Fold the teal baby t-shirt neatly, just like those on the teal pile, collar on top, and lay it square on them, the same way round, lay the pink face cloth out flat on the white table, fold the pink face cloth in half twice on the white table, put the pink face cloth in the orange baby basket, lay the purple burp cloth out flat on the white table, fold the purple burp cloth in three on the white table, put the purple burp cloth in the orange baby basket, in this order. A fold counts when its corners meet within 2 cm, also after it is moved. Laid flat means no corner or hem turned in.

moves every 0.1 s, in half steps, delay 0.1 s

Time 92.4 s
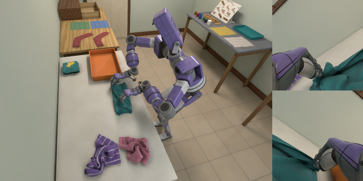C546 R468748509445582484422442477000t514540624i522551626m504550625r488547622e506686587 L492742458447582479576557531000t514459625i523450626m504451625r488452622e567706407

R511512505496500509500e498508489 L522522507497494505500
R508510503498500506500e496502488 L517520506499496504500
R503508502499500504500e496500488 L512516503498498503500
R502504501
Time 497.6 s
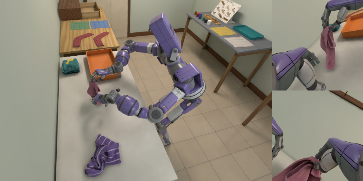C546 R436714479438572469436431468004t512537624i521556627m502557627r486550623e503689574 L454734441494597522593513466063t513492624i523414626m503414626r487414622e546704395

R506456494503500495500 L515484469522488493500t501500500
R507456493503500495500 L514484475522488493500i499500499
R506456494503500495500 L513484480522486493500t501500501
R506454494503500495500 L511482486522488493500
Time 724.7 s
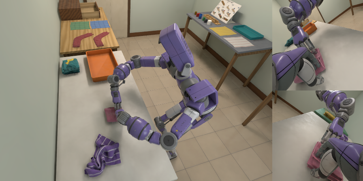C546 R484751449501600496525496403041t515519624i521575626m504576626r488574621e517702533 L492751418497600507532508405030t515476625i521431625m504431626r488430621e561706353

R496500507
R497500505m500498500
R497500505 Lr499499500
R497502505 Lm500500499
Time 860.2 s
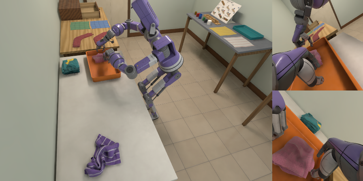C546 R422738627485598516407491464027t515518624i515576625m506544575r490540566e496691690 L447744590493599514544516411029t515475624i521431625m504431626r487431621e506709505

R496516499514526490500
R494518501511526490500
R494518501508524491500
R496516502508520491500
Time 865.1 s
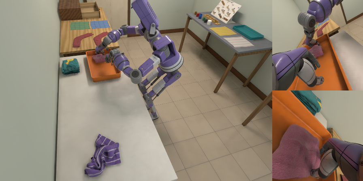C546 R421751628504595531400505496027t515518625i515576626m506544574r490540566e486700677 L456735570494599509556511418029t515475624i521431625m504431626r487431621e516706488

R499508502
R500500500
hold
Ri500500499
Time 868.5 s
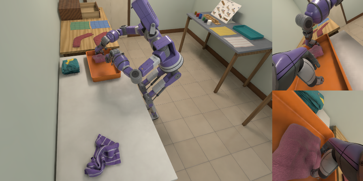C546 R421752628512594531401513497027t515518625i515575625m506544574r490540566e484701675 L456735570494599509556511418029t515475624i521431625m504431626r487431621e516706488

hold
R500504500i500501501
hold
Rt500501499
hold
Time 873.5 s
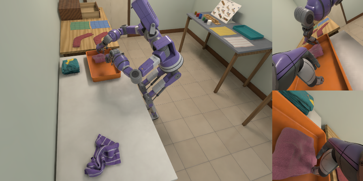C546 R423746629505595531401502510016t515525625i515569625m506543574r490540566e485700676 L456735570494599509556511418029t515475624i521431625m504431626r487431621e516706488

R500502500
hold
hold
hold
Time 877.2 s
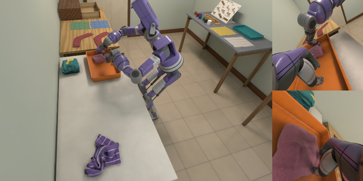C546 R424751629507595530401503513015t515526624i516568625m506543574r490540566e485703675 L456735570494599509556511418029t515475624i521431625m504431626r487431621e516706488

R502500501t503523493i503479493m500500497
R503498499501498498500t504530488i504473489m500500497r500500497
R503498499499498497500t503525490m500500497r500500497
R504500498499500497500t502519492i502483493m500500497
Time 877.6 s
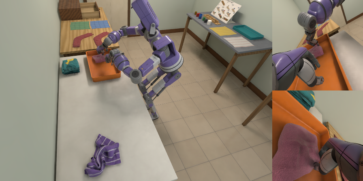C546 R424751629507595530401504512000t516539621i517555622m506543570r490540562e485703675 L456735570494599509556511418029t515475624i521431625m504431626r487431621e516706488

R504500501t502516494i502486495m500500497r500500497
R506500499501500498500t502513495i502488496m500500497
Rt501509498i501492498m500500497r500501497
Rt500505499i500496499m500500497
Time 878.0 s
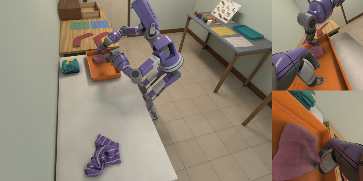C546 R425751628508595530401505513000t516539622i517555623m507544566r490540559e485702675 L456735570494599509556511418029t515475624i521431625m504431626r487431621e516706488

Rt500503500i500498500r500501498
Rt500501500i500499500m500501499r500501499
Rt500500501i500500501m500501501r500501500
Rt500499501i500501501m500500502r500500502
Ri500501501m500500504r500499503
Rm500499504r500499504
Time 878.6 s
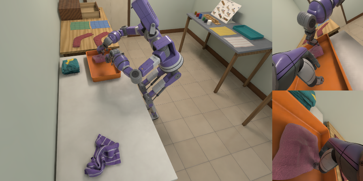C546 R425751628509595530401505513000t515538624i516557625m507544565r490542557e485702675 L456735570494599509556511418029t515475624i521431625m504431626r487431621e516706488

Rm500500504r500499504
Rm500500503
Rt500499500m500500503r500500503
hold
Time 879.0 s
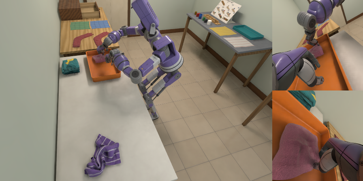C546 R425751628509595530401505513000t515538624i516558625m507544570r490541562e485702675 L456735570494599509556511418029t515475624i521431625m504431626r487431621e516706488

Ri500501500m500500502r500500502
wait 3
R497494505498500499500m499500501
R495484508r500500501
R492470509497496501500e501478513
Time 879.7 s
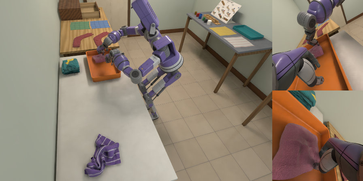C546 R425751629509595530401505513000t515537624i516558625m507544572r490541564e485702675 L456735570494599509556511418029t515475624i521431625m504431626r487431621e516706488

R491464506494492501500
R489466502492488502500
R490476501490484501500
R488482500490482501500
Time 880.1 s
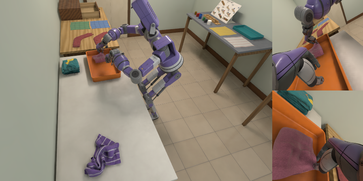C546 R423744630507596527400505507000t515537624i516558625m506544573r490541565e486698678 L456735570494599509556511418029t515475624i521431625m504431626r487431621e516706488

R489488498490482501500
R488492497492482502500t500494501i499505501m500500501r500500501
R489492498492482502500
R494496498494488501500i499504500
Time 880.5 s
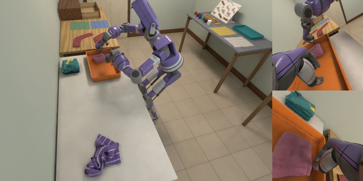C546 R421741629503598521400505494001t515536624i516559625m506544573r490541565e488696682 L456735570494599509556511418029t515475624i521431625m504431626r487431621e516706488

hold
hold
R498500499497496501500
R496500499496490499500
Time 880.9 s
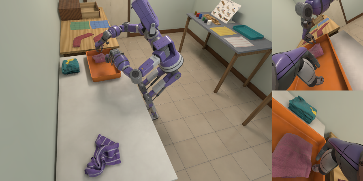C546 R420741629502598519401504489007t515531625i515563625m506544574r490541566e489695683 L456735570494599509556511418029t515475624i521431625m504431626r487431621e516706488

R493498500493484500500
R491498499491478499500
R488500500488472500500
R487500498487468498500
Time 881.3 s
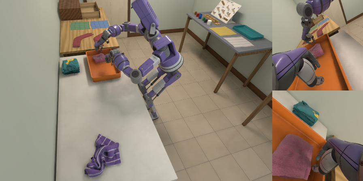C546 R418741629500599515403503478007t515531625i515563625m506544574r490541566e491694685 L456735570494599509556511418029t515475624i521431625m504431626r487431621e516706488

R486498500485468497500
R487498498486468496500
R485500497486466496500
R485500497486468496500
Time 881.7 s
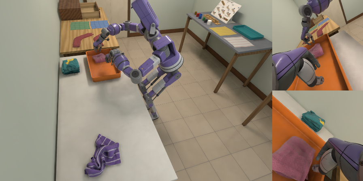C546 R416741628500600505410502456007t515531625i515563625m506544574r490541566e493693687 L456735570494599509556511418029t515475624i521431625m504431626r487431621e516706488

R485498497488470497500
R487498498491474496500
R489498498493480496500
R494500498495486497500
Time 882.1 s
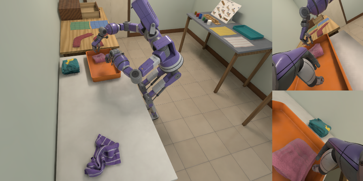C546 R413740627503600497422500438007t515531625i515563625m506544574r490541566e491694685 L456735570494599509556511418029t515475624i521431625m504431626r487431621e516706488

hold
hold
R500500500500500500500
hold
hold
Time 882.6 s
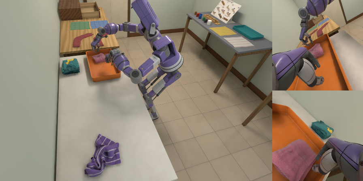C546 R412740627504600495426500433007t515531625i515563625m506544574r490541566e490694684 L456735570494599509556511418029t515475624i521431625m504431626r487431621e516706488

R503502502498498503500t500498499i499502500
R508502503494496506500t500492499i499508500
R513504502492492509500t500487500i500513501
R516504498488490511500t500485500i500515500
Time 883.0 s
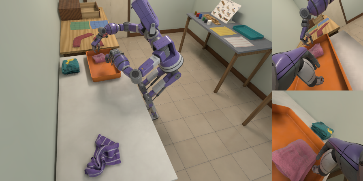C546 R413741627502600492427496431014t515527624i515567625m506544574r490541566e492694685 L456735570494599509556511418029t515475624i521431625m504431626r487431621e516706488

R517506499486490515500i500510500
R517506499486490515500
R514506500488492511500
R509504501491496506500
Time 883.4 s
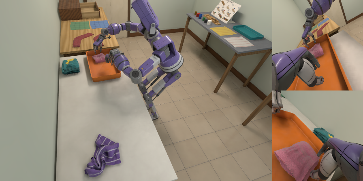C546 R416742626493598483434482427032t515514624i515579625m506544574r490541566e497694690 L456735570494599509556511418029t515475624i521431625m504431626r487431621e516706488

R504502501
hold
R501500498500498500500
R500500500
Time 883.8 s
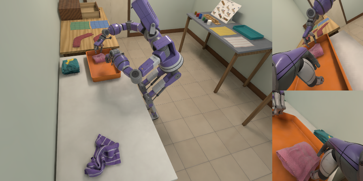C546 R417742626491598480435479427033t515514624i515579625m506544574r490541566e499694691 L456735570494599509556511418029t515475624i521431625m504431626r487431621e516706488

hold
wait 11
R500502500
R501506498
R499512497
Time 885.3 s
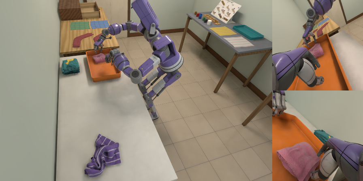C546 R417742626491598480436479426033t515514624i515579625m506544574r490541566e499694691 L456735570494599509556511418029t515475624i521431625m504431626r487431621e516706488

R499516497
R499516497
R501516498
R501512498501500498500
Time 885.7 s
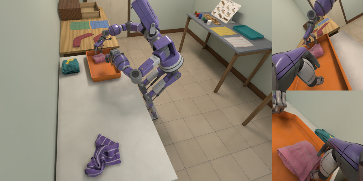C546 R417745626491598480436479426033t515514624i515579625m506544574r490541566e499695690 L456735570494599509556511418029t515475624i521431625m504431626r487431621e516706488

R501508498
R498504499
hold
R500500500
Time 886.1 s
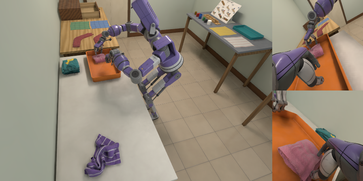C546 R417747625492598480435480426033t515514624i515579625m506544574r490541566e498696690 L456735570494599509556511418029t515475624i521431625m504431626r487431621e516706488

hold
hold
L496500507
L492500516500502500500
L488500526500504500500
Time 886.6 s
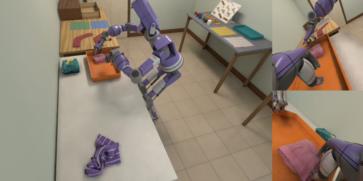C546 R417747625492598480435480426033t515514624i515579625m506544574r490541566e498696690 L456735570494599509556511418029t515475624i521431625m504431626r487431621e516706488

L484500532500504500500
L479502539500504500500
L477502542498506499500
L477502542498506499500
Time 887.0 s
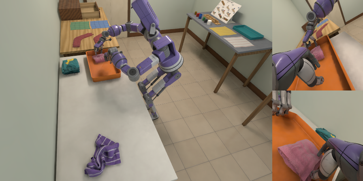C546 R417747625492598480435480426033t515514624i515579625m506544574r490541566e498696690 L452735578495599509553510416029t515475624i521431625m504431626r487431621e511706494

L480500542500506500500
L481502540500506500500
L479502539500506500500
L480504537499506502500
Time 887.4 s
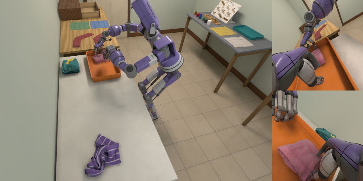C546 R417747625492598480435480426033t515514624i515579625m506544574r490541566e498696690 L448735586496600508549509413029t515475624i521431625m504431626r487431621e506705503

L482504536499506502500
R502500501497500501500 L482506536498506499500
R502500504497498501500 L482510536498506499500
R503498507496496499500 L482522536498506499500
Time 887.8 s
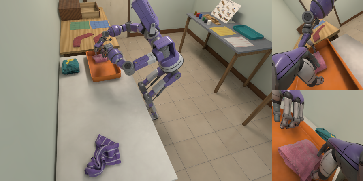C546 R417747625492597479436479427033t515514624i515579625m506544574r490541566e498696690 L444737594497600508545508411029t515475624i521431625m504431626r487431621e502704511

R503498507494494498500 L484532532497506501500
R504500505 L489538524497506501500
R502500504496496499500 L492540516
L496540507
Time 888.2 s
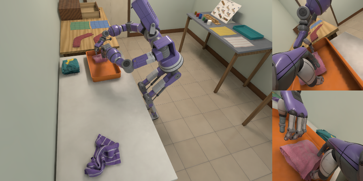C546 R418747627493597476438477425033t515514624i515579625m506544574r490541566e499696690 L441743600497600506541507409029t515475624i521431625m504431626r487431621e500705519

L499536502e503510502
Re497492501 L500528500
L500520500
hold
